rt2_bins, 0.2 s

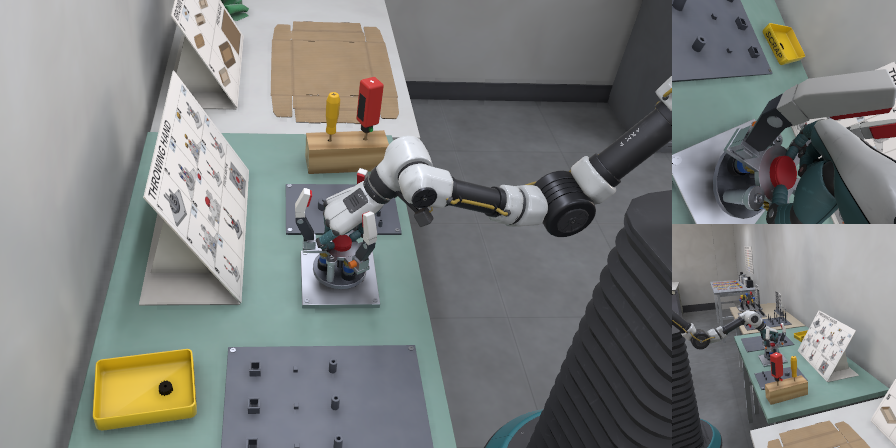R 613 -290 96, 6 -27 -96, 97 24 -1, 19, tips 16 23 107, 17 69 108, 6 45 63, -10 43 56, -22 42 51. Base. Camera 917 652 1013, -22 -72 -66, -97 25 6

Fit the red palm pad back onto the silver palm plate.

0 128 128 129 128 128 128 245 128 128 128 128 128 128 128 128 128 128 128 128 128 128 128 128 128 128
